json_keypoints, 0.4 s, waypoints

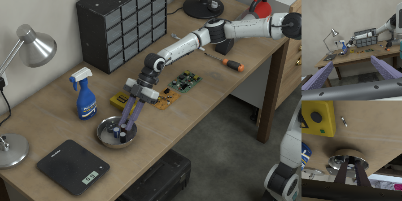R 605 -593 46, 68 0 -73, 0 100 0, 23. L 436 108 250, 4 -99 -13, -100 -3 -6, 128. Camera 1548 348 1381, -56 -48 -67, -64 77 -1
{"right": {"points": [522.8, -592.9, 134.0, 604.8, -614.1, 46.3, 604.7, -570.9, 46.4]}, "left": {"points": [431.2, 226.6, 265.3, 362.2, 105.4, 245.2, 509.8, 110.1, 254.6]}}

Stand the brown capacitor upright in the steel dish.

{"right": {"points": [522.7, -593.0, 131.8, 604.7, -621.8, 44.0, 604.6, -563.7, 44.1]}, "left": {"points": [431.2, 226.7, 265.3, 362.1, 105.4, 245.2, 509.8, 110.2, 254.7]}}
